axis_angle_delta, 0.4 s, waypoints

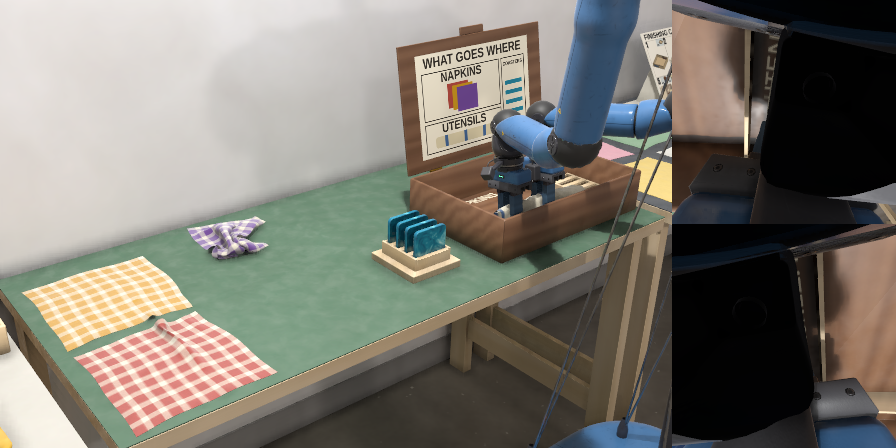R 393 -51 863, -14 0 -99, 99 0 -14, 21. L 393 62 864, -14 0 -99, -99 0 14, 23. Base. Camera -808 1427 1678, 74 -53 -42, -58 -81 -1

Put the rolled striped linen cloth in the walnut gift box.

right position: -1.0 0.0 -1.2; rotation: 0.03 1.00 0.03 1.7; gripper: 1.8
left position: -1.0 0.0 -1.3; rotation: -0.03 1.00 -0.02 1.6; gripper: 1.9
base: 0.0 0.0 0.0
